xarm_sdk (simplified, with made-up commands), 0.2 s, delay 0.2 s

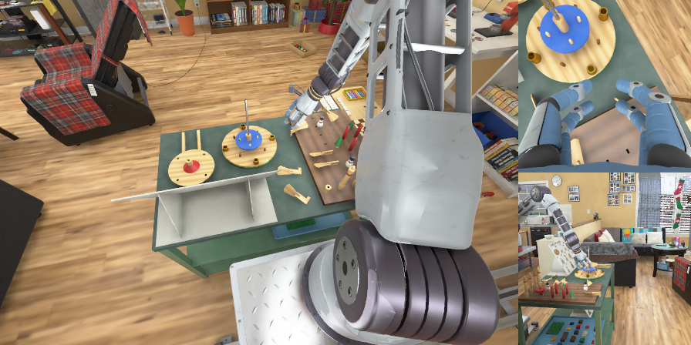R 851 -101 122, 22 40 -89, 89 -46 2, 33, tips 18 -25 147, 18 25 147, -18 25 146, -18 -25 147. Base. Camera 230 174 703, 55 -13 -82, -22 -98 0
arm.set_servo_cartesian([850.7, -101.1, 122.2, 179.0, -27.1, 62.9])
arm.set_gripper_position(226)
arm.move_thumb(18.4, -24.7, 146.7)
arm.move_index(18.4, 24.7, 146.8)
arm.move_middle(-18.4, 24.9, 146.3)
arm.move_ring(-18.4, -25.5, 146.6)
base.move(0.0, 0.0, 0.0)

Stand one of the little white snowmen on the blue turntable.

arm.set_servo_cartesian([880.8, -207.6, 110.4, 179.3, -2.8, 71.2])
arm.move_index(18.4, 24.6, 146.8)
arm.move_middle(-18.4, 25.6, 147.0)
base.move(0.0, -0.1, 0.0)
